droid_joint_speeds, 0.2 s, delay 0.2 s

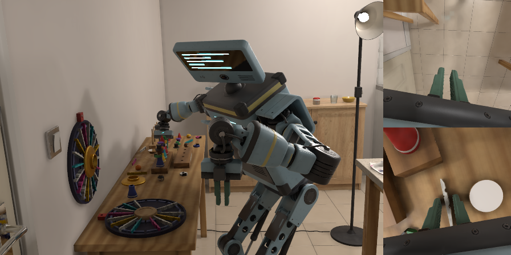R joints 131 114 -120 61 -65 77 -111, 162 -759 15, 20 27 -94, 80 -59 0, 24. L joints 89 71 -39 103 85 -113 76, 456 463 214, 0 0 -100, -77 64 0, 13. Torso joints 373. Base. Camera 979 1383 678, -42 -88 -23, -90 44 -5

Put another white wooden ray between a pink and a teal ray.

[0.00, 0.00, 0.00, 0.00, 0.00, 0.00, 0.00, 0.97, 0.00, 0.00, 0.00, 0.00, 0.00, 0.00, 0.00, 0.88, 0.000, 0.000, 0.000, 0.00]
